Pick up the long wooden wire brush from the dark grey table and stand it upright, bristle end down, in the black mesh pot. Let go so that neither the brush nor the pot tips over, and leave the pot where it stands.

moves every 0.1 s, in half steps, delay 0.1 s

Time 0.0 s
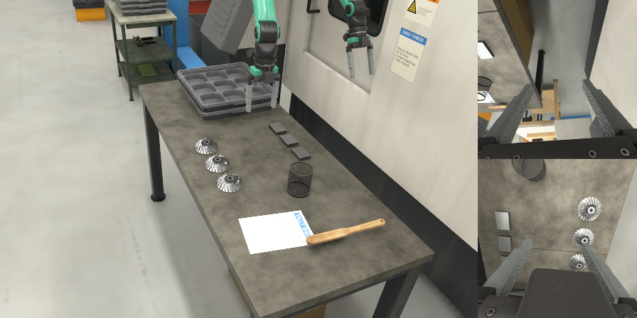C536 R528668549500600500408500461080e522563591 L632667622519588456592500539080e601578695

hold
B500499498
B500495492
B500490483
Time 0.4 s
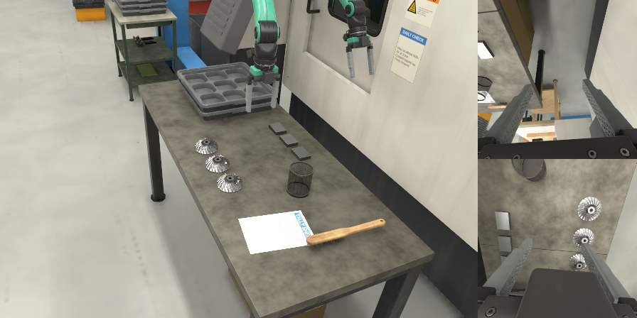C536 R528668549500600500408500461080e522563591 L632667622519588456592500539080e601578695

B500485473
B500479464
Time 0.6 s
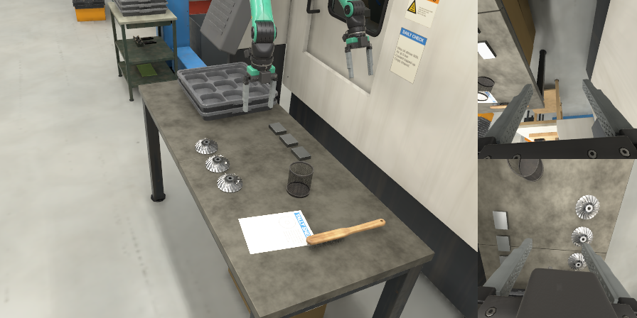C536 R522668549500600500407500464080e516563592 L628667619517588455593500536080e599578692

B501473456
B503467449
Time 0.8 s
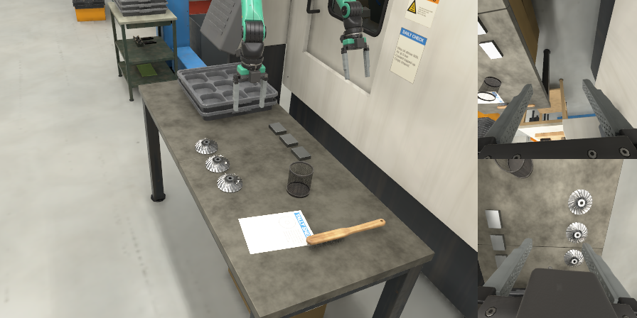C536 R515668550500600500405500468080e512563592 L624667615516588455595500532080e598578690

B504462442
B506457436
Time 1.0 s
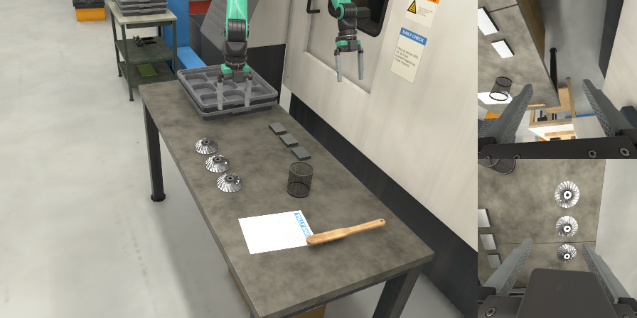C536 R498668551500600500403500477080e496563593 L612667606511588453597500524080e592578681

B509451430
B513446426
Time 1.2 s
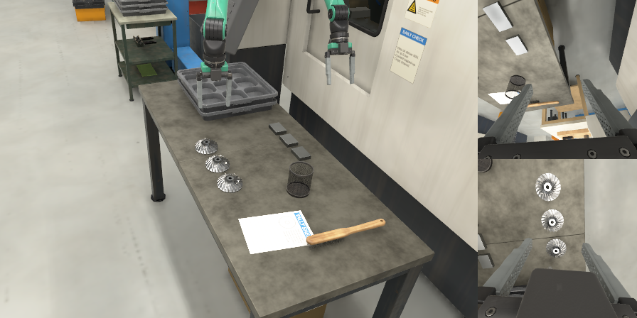C536 R485668552500600500401500483080e489563594 L602667599508588453599500517080e589578678

B517442423
B521440421
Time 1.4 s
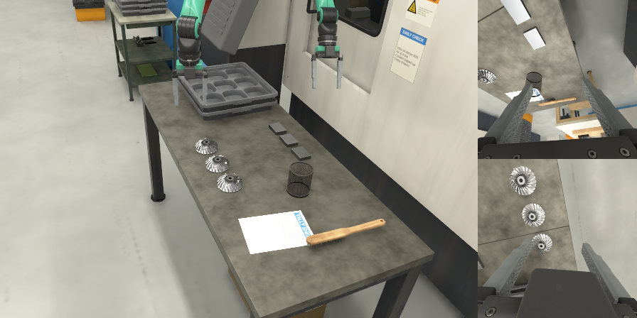C536 R464668554500600500400500494080e473563596 L586667588503588452600500506080e581578668

B525438419
B530438419
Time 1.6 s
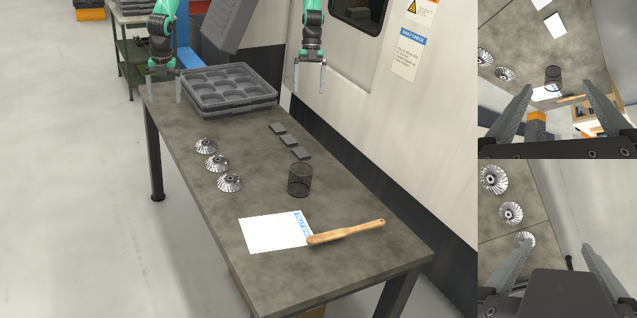C536 R442668557500600500400500505080e456563598 L567667578498588452600500495080e571578658

B534439420
B537441422
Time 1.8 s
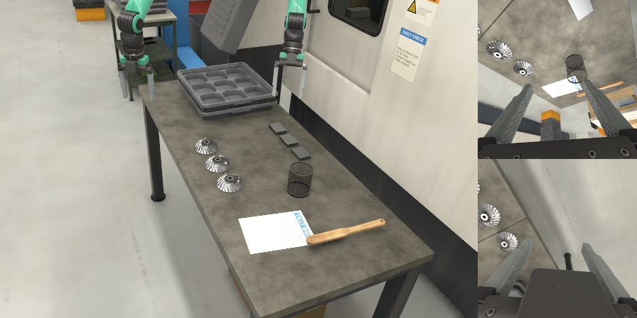C536 R420668562500600500401500517080e438563600 L546667567492588453599500483080e560578646

B540445425
B541449428
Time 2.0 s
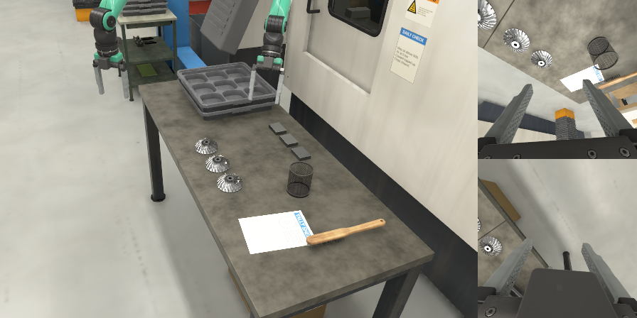C536 R399668566500600500404500528080e421563603 L525667558487588454596500472080e547578635

B541454433
B540460439
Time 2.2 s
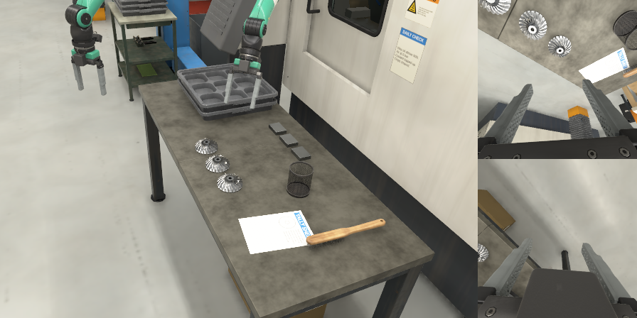C536 R376668572500600500408500540080e399563606 L500667548481588456592500460080e529578619

B537466446
B534472453
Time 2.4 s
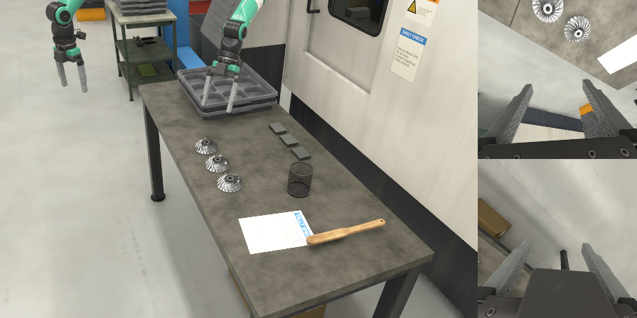C536 R361668577500600500412500547080e388563608 L483667542477588458588500453080e519578610

B529477461
B523483469
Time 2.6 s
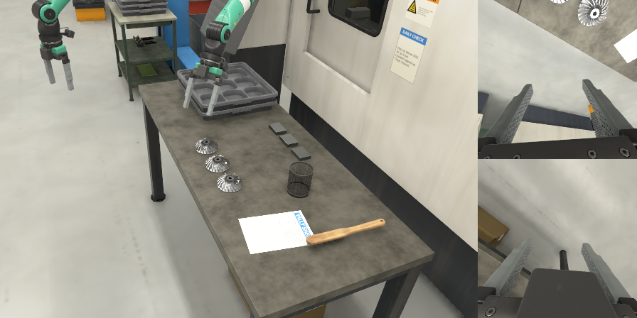C536 R351668581500600500415500553080e380563610 L470667538475588459585500447080e511578604

B516488478
B509493487
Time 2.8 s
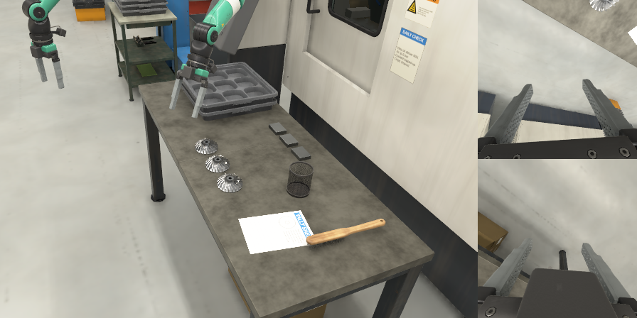C536 R345668582500600500417500556080e378563610 L463667535473588460583500444080e508578602

hold
hold
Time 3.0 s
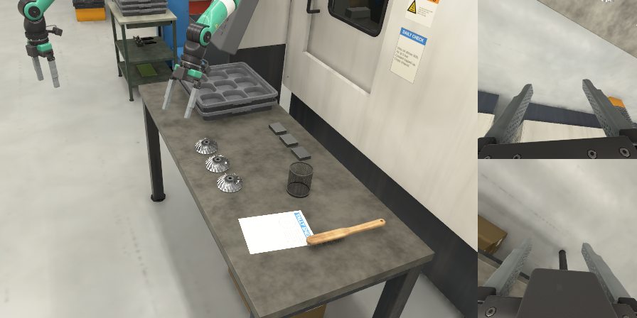C536 R342668584500600500418500558080e375563611 L459667534472588461582500443080e505578600

hold
hold
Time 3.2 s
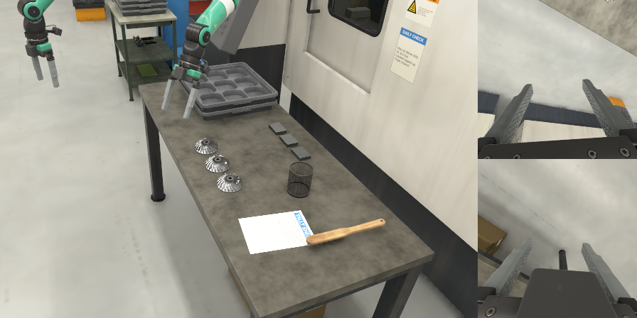C536 R342668584500600500418500558080e375563611 L459667535472588461582500442080e505578600

hold
L509492495501486508460
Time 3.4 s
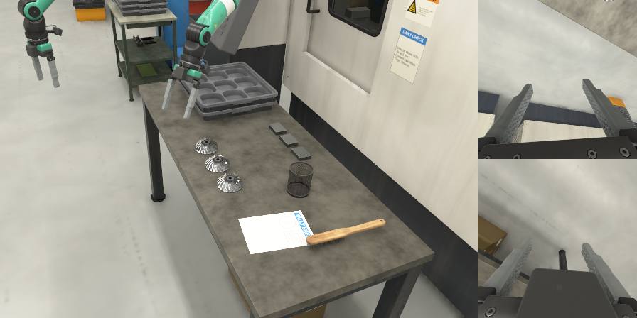C536 R342668584500600500418500558080e375563611 L459667535472588461582500442080e505578600

L520486488501470518500
L534476481500452528500
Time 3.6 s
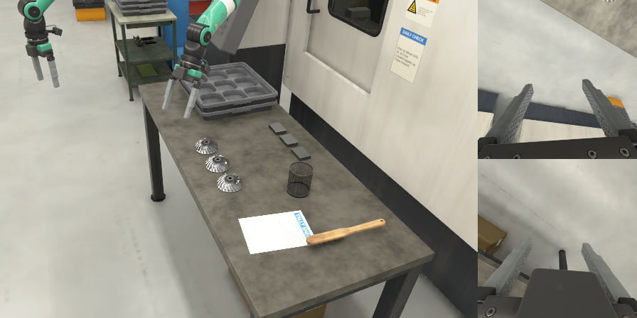C536 R342668584500600500418500558080e375563611 L460666534471587459585504448064e505578601

L543472476499442533500
L547468474497436536500
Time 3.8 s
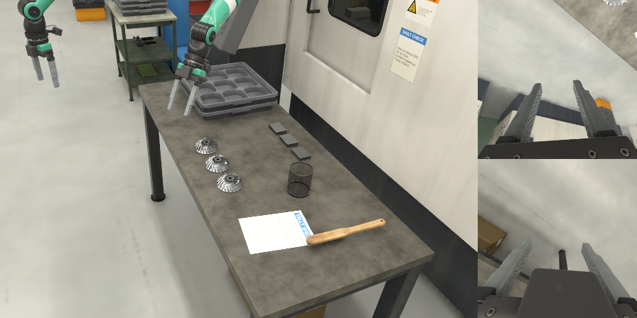C536 R342668584500600500418500558080e375563611 L463664532470584455592512462040e504577605

L550468471497434536500
L550466471494432536500
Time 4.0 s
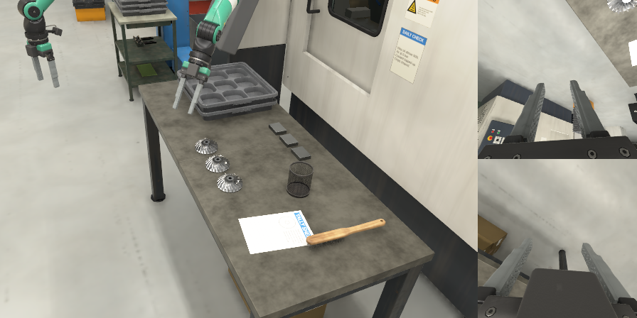C536 R342668584500600500418500558080e375563611 L466662530471581450595519475040e504577607

L554466469493432538500
L555464470490434538500
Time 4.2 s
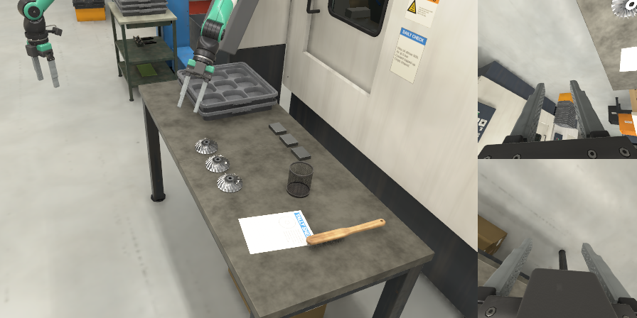C536 R342668584500600500418500558080e375563611 L471658527473577442595532499040e502575611

L558464470490434538500
L559462468487436538500
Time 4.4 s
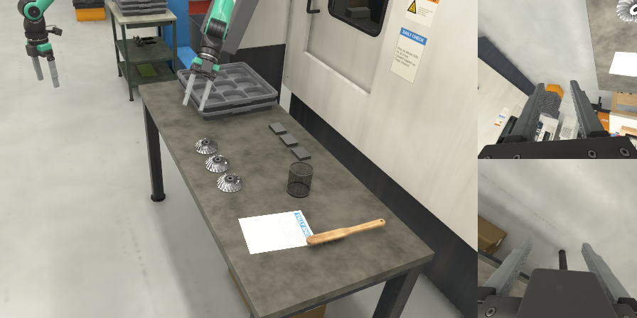C536 R342668584500600500418500558080e375563611 L475656525476573436591540511040e500575613

L562462468487436538500
L565460468484436539500
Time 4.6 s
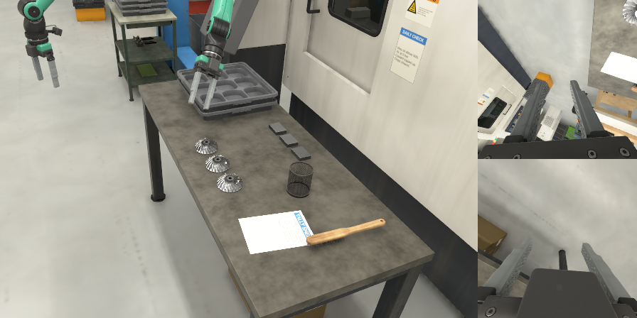C536 R342668584500600500418500558080e375563611 L481652522482567428579553529040e497574615

L568460467481436539500
L569458469480438538500
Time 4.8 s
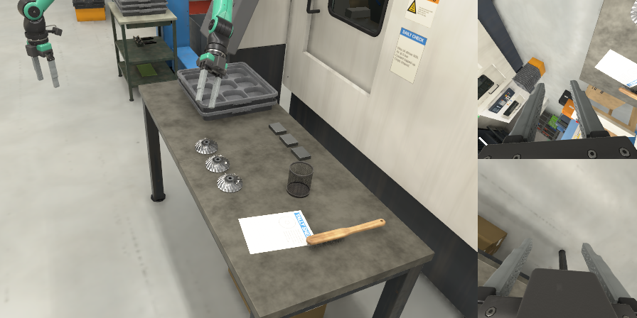C536 R342668584500600500418500558080e375563611 L486649519488562422566563540040e494574616

L570458467479438539500
L573456467476438540500
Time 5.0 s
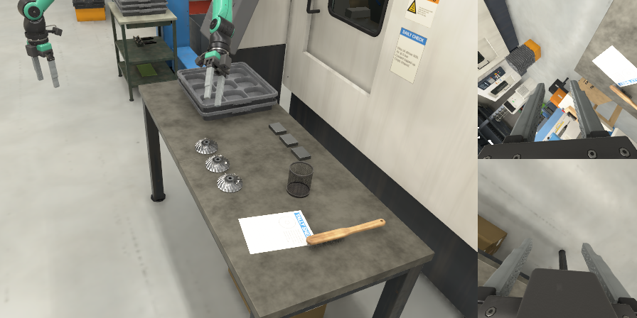C536 R342668584500600500418500558080e375563611 L492645516496556417550573547040e493573616

L576454466474438541500
L579452466472440541500
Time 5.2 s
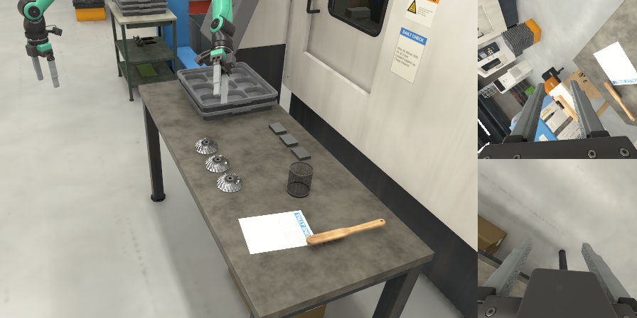C536 R342668584500600500418500558080e375563611 L498641513505550414532581549040e492574616

L582450466469440542500
L583450464468440543500
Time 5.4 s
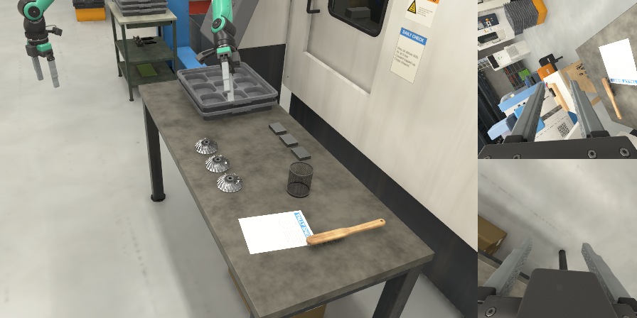C536 R342668584500600500418500558080e375563611 L505637511514544411513588545040e491574615

L585450465465440544500
L586450467464442545500
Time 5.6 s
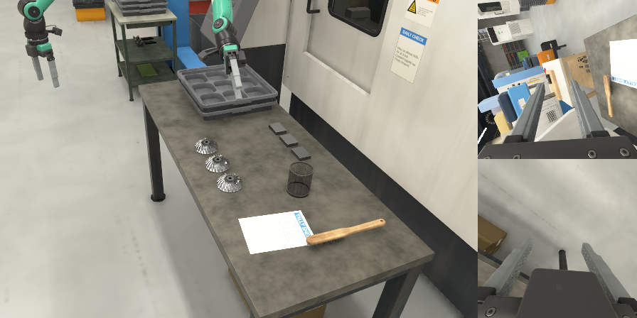C536 R342668584500600500418500558080e375563611 L510634508522539410499592540040e491575614

L585450468464442545500
L584450470462444544500
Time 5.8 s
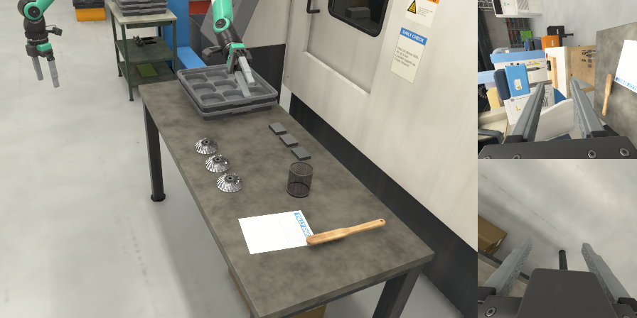C536 R342668584500600500418500558080e375563611 L519628505535532412476594524040e491576610

L582450469462444544500
L581452470459446544500
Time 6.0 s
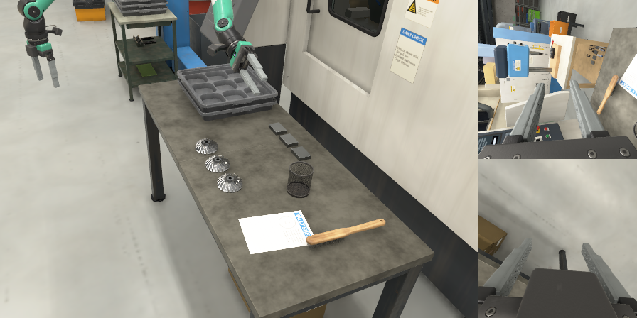C536 R342668584500600500418500558080e375563611 L526624502545527415461592509040e491577607

L581452470458446546500
L579454472458448546500
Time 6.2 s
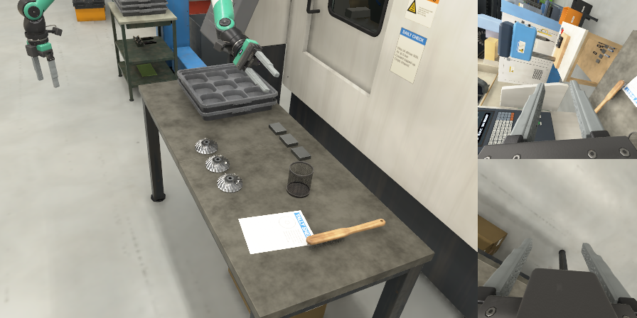C536 R342668584500600500418500558080e375563611 L531621500552525418452588496040e492578605

L578454473458448546500
L575456474458448546500
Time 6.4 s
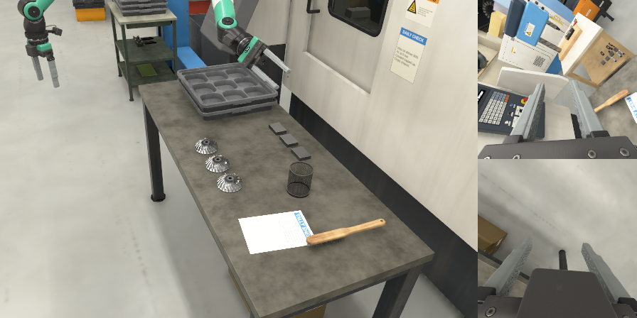C536 R342668584500600500418500558080e375563611 L538617498561523424442579477040e492579601

L574458475455448546500
L573458474455450546500
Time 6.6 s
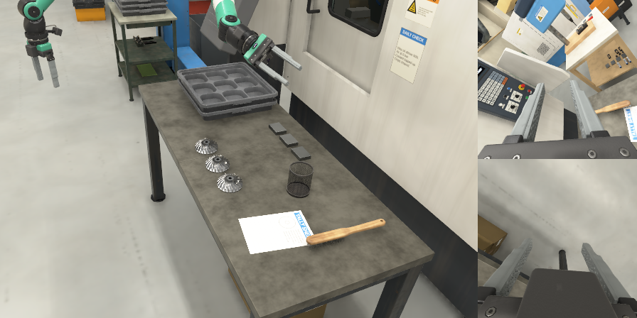C536 R342668584500600500418500558080e375563611 L546613495571522433437563455040e493580594

L571460475455450546500
L571460475455452546500
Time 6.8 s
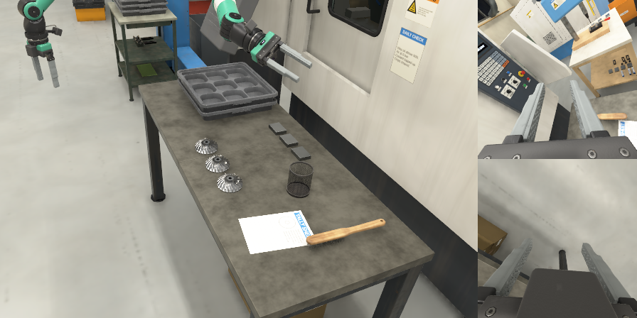C536 R342668584500600500418500558080e375563611 L552609493577524440437547438040e494580588

L571462475455452546500
L571462475454452548500
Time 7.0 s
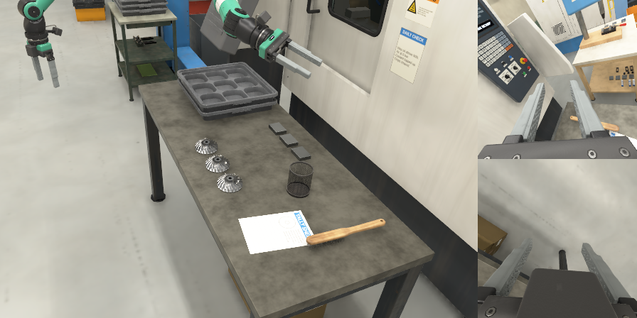C536 R342668584500600500418500558080e375563611 L558606491581527448441529424040e495580581

L570462474455452549500
L568462473455454549500
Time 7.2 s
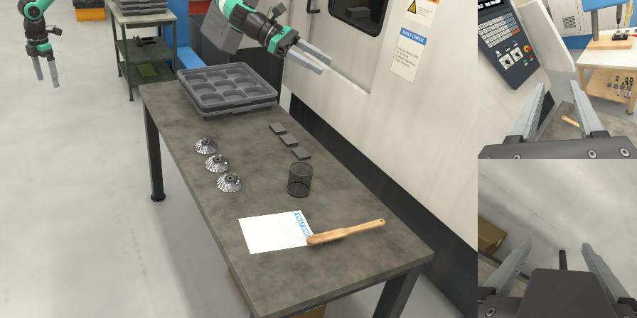C536 R342668584500600500418500558080e375563611 L564603489584532456450511414040e497580574

L568460473455456549500
L569460471454456550500
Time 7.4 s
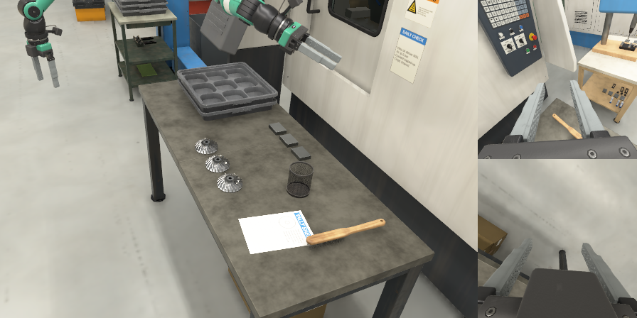C536 R342668584500600500418500558080e375563611 L570600486584539462462492408040e499578567

L571460470456456552500
L572460468459456554500
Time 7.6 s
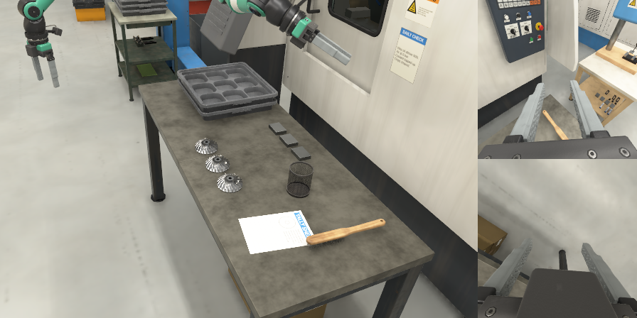C536 R342668584500600500418500558080e375563611 L575597484583545466472479406040e501577564

L572460468460456555500
L569460469466458555500
